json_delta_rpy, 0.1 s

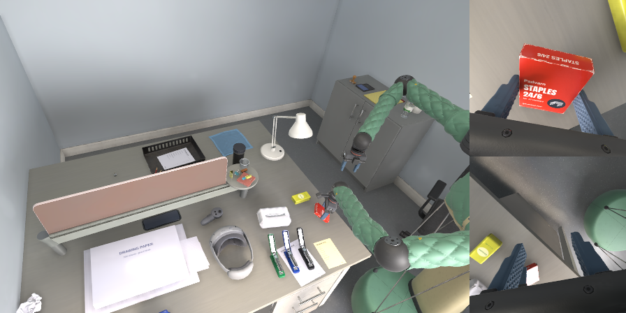R 517 -398 222, 1 0 -100, -100 4 -1, 62. L 650 -205 57, 14 -5 -99, -23 -97 2, 70. Base. Camera 1188 807 1345, -1 -74 -68, -100 -5 7

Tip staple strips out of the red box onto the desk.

{"left": {"position": {"x": -5.8, "y": 1.6, "z": 1.4}, "rotation": {"roll": -1.1, "pitch": -5.5, "yaw": 0.5}, "grip": 0.59}}
